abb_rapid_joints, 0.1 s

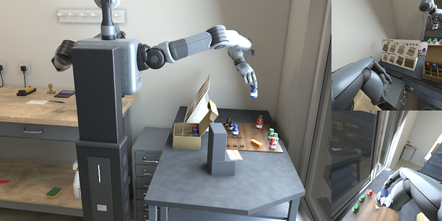R joints 1 111 -22 75 -100 103 -23, 307 -703 315, 0 -37 -93, -99 -13 5, 8, tips 16 28 123, 25 61 124, 6 44 64, -13 42 57. L joints 52 47 -34 136 74 -86 54, 420 -19 396, -26 -19 -95, -78 62 9, 0, tips 24 -44 80, 23 -47 124, 6 -44 75, -13 -40 67. Torso joints 771. Base. Camera -1327 -503 723, 93 16 -33, 17 -99 0
T_ROB_R: MoveAbsJ [1.1,110.8,-22.3,74.7,-99.9,103.3,-23.2], vmax, fine, tool0;
T_ROB_R: g_MoveTo 8.2;
T_ROB_R: Set_thumb [16.0,28.0,123.4];
T_ROB_R: Set_index [24.8,61.1,124.5];
T_ROB_R: Set_middle [5.6,44.4,64.1];
T_ROB_R: Set_ring [-13.5,42.3,57.0];
T_ROB_L: MoveAbsJ [52.2,47.2,-33.9,136.2,74.2,-86.1,54.4], vmax, fine, tool0;
T_ROB_L: g_MoveTo 0.0;
T_ROB_L: Set_thumb [23.8,-44.3,80.3];
T_ROB_L: Set_index [23.5,-47.3,123.8];
T_ROB_L: Set_middle [5.6,-43.7,75.1];
T_ROB_L: Set_ring [-13.1,-40.1,66.9];
Set_torso [770.8];
Set_base [0.0,0.0,0.0];

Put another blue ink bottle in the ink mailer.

T_ROB_R: MoveAbsJ [0.0,127.3,-30.9,88.8,-82.7,96.6,-16.9], vmax, fine, tool0;
T_ROB_R: g_MoveTo 0.0;
T_ROB_R: Set_thumb [18.1,38.0,121.3];
T_ROB_R: Set_index [23.9,52.7,122.0];
T_ROB_R: Set_middle [5.6,44.5,63.9];
T_ROB_R: Set_ring [-13.4,42.4,56.9];
T_ROB_L: MoveAbsJ [52.2,47.2,-33.9,136.2,74.1,-86.0,54.3], vmax, fine, tool0;
T_ROB_L: Set_thumb [23.4,-44.1,80.8];
T_ROB_L: Set_index [23.4,-47.6,124.3];
T_ROB_L: Set_middle [5.6,-43.8,75.4];
T_ROB_L: Set_ring [-13.1,-40.0,66.8];
